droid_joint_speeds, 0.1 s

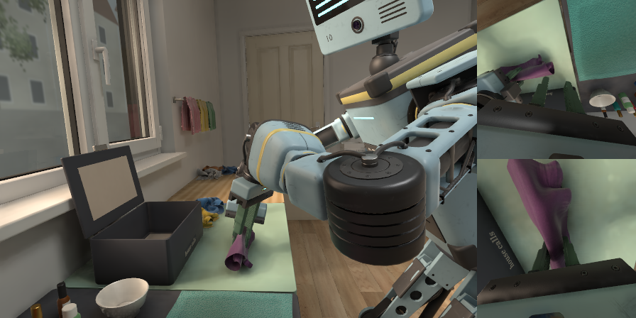R joints 90 10 -81 90 51 -91 -14, 505 14 39, 22 0 -97, -97 -1 -22, 23. L joints 93 48 -69 124 65 -86 42, 472 166 147, 29 -17 -94, 50 87 0, 30. Torso joints 408. Base. Camera 390 794 389, 14 -98 -14, -99 -13 -5

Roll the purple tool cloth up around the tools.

[-0.07, 0.08, -0.16, 0.32, -0.37, 0.01, 0.27, 0.80, 0.00, 0.00, 0.00, 0.00, 0.00, 0.00, 0.00, 0.72, 0.000, 0.000, 0.000, 0.00]
